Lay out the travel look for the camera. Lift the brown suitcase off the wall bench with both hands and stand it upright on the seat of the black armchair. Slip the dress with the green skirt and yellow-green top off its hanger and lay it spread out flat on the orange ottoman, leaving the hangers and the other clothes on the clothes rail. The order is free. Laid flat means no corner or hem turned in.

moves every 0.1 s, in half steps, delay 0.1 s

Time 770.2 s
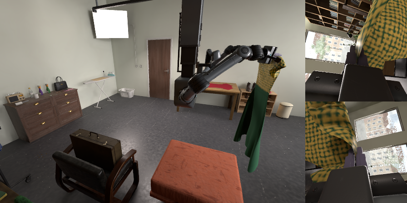C521 R697518472594513533515401494007e567550441 L735518562541513410484598507007e677559675

R500540500e500540500 L499540502e500540500
R500538500e500540500 L502538501e501540498
R498538499e500540500 L502538501e501540498
R501542498e500542500 L500540500e500542500
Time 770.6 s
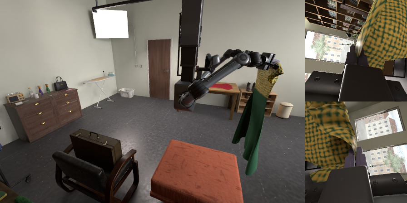C521 R697527472594513533516401494007e567559441 L735528562541513410484598507007e677568675

R501542498e500542500 L500542500e500542500
R500538500e500540500 L500538500e500540500
R500538500e500538500 L499536502e500538500
R501536498e499538502 L499536502e500538500
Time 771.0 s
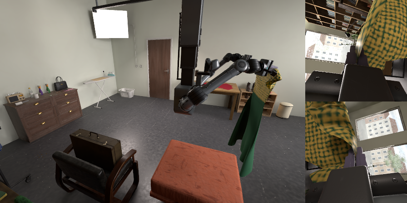C521 R697536472594513533516401494007e567569441 L735537562541513410484598507007e677577675

R500538500e500540500 L500540500e500540500
R500538500e500540500 L500538500e501540498
R501540498e500540500 L502538501e501540498
R500540500e498540499 L502540501e500540500
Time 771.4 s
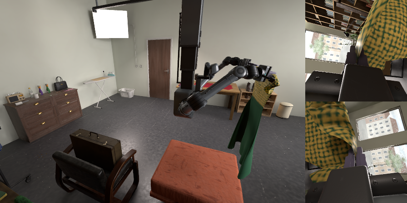C521 R697545472594513533516401494007e567577441 L735546562541513410484598507007e677586675

R500538500e500538500 L500536500e500538500
R498534499e499536502 L500534500e501538498
R500534500e501536502 L500534500e501538498
R501528498e503534505 L500528500e499534496
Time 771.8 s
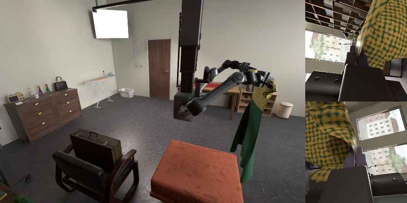C521 R697554472594513533516401494007e567586441 L735554562541513410484598507007e677595675

R501518498e501524502 L500518500e499522496
R500508500 L500508500e500510500
hold
hold
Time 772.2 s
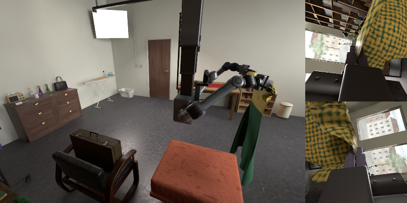C521 R697558472594513533515401494007e567591442 L735559562541513410484598507007e677600674

hold
hold
hold
hold
